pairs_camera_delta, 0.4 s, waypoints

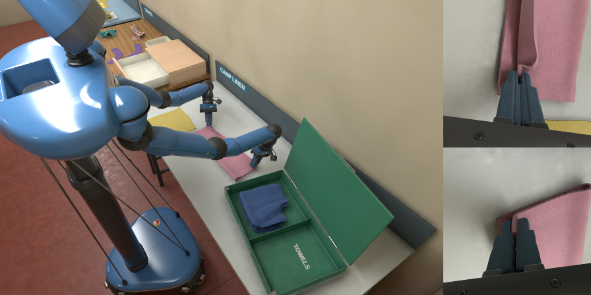R 163 88 1437, -36 73 58, -77 11 -62, 7. L -75 -138 1681, 4 99 13, -78 11 -62, 3. Base. Camera 1111, -4 -71 -70

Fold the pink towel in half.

R: position x=+2 y=-3 z=+0 rotation rx=+2.4 ry=+2.5 rz=-2.7 grip=+40 | L: position x=+3 y=-3 z=-1 rotation rx=+2.6 ry=+2.5 rz=-2.7 grip=+40 | base forward=+0 left=+0 turn_left=+0.0
